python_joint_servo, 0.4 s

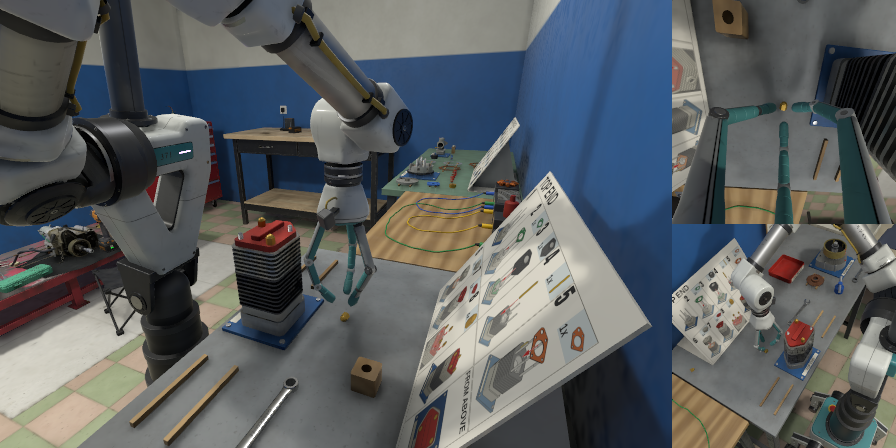R joints 137 14 -128 110 -56 58 97, 417 28 57, -1 -1 -100, -90 43 0, 28, tips 0 -20 200, 18 10 200, -18 10 199. Torso joints 260. Camera 612 -451 392, -37 86 -36, 92 39 -2
arm.servo_j([2.394, 0.249, -2.241, 1.924, -0.977, 1.009, 1.699])
arm.gripper.move(0.028)
arm.move_thumb(0.000, -0.020, 0.200)
arm.move_index(0.018, 0.010, 0.200)
arm.move_middle(-0.018, 0.010, 0.199)
torso.move(0.260)

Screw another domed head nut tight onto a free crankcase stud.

arm.servo_j([2.375, 0.239, -2.256, 1.933, -1.004, 0.978, 1.716])
